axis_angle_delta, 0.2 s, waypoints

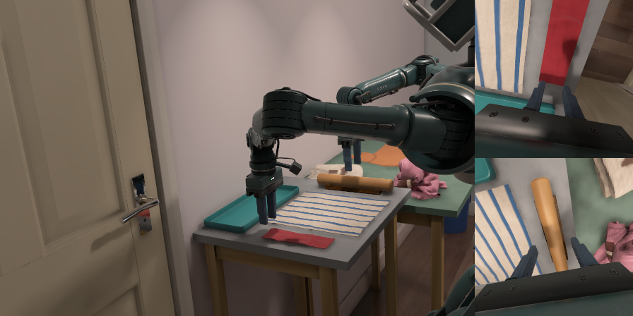R 411 -200 85, -1 0 -100, 1 -100 0, 66. L 485 200 54, 0 1 -100, -1 100 1, 34. Base. Camera -193 1271 570, 56 -79 -27, -83 -55 -10

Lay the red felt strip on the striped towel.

right position: 0.0 0.0 -0.1; rotation: 0.36 -0.67 -0.65 0.8
left position: 0.0 0.0 -0.2; rotation: -0.42 -0.46 -0.78 0.7
base: 0.0 0.0 0.0
